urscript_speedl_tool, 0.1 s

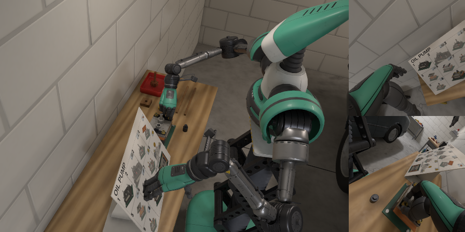R 92 1045 1154, 0 100 0, -7 0 -100, 2, tips 15 34 124, 16 59 124, 7 43 65, -10 41 58, -21 40 52. L 69 790 554, 0 100 0, 100 0 -9, 96, tips 15 12 123, 21 -106 124, 4 -106 125, -13 -107 122, -28 -104 102. Base. Camera 1132, 7 67 74, 99 -11 0

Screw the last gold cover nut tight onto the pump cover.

speedl(in_tool([0.008, -0.006, 0.009, -0.03, -0.03, -0.29]), a=5) # right
rq_move(245) # right
set_thumb([0.000, 0.000, 0.000]) # right
set_index([0.003, 0.014, 0.001]) # right
set_middle([0.000, 0.000, 0.000]) # right
set_ring([0.000, 0.000, 0.000]) # right
set_little([0.000, 0.000, 0.000]) # right
speedl(in_tool([0.000, 0.000, 0.000, 0.00, 0.00, 0.00]), a=5) # left
rq_move(0) # left
set_thumb([0.000, 0.000, 0.000]) # left
set_index([0.000, 0.000, 0.000]) # left
set_middle([0.000, 0.000, 0.000]) # left
set_ring([0.000, 0.000, 0.000]) # left
set_little([0.000, 0.000, 0.000]) # left
set_base([0.000, 0.000, 0.00])
